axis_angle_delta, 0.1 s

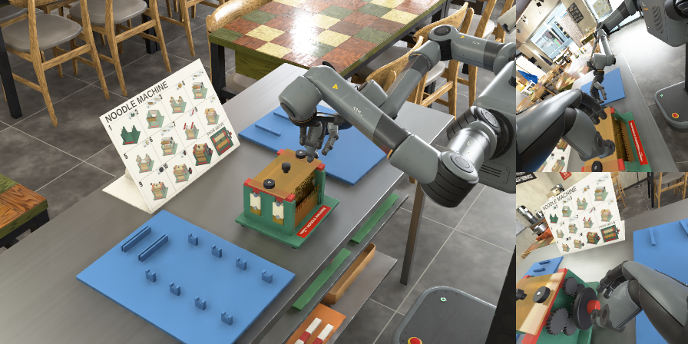R 507 210 110, -19 83 -52, 94 0 -35, 31, tips 17 23 123, 26 71 125, 6 70 124, -15 72 121. L 397 432 279, -1 0 -100, -34 94 1, 40, tips 17 -18 124, 26 -74 125, 6 -75 125, -15 -76 121. Base. Camera -263 1582 1172, 47 -66 -59, -81 -58 0

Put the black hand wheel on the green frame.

right position: 0.0 -0.2 4.0; rotation: -0.74 0.18 0.65 0.2; gripper: 3.1; thumb: 0.0 0.0 0.0; index: 0.0 0.0 0.0; middle: 0.0 0.1 0.1; ring: 0.0 0.0 0.0
left position: 0.0 0.0 0.0; gripper: 4.0; thumb: 0.1 0.0 0.0; index: 0.0 0.0 0.0; middle: 0.0 0.0 0.0; ring: 0.0 0.0 0.0
base: 0.0 0.0 0.0
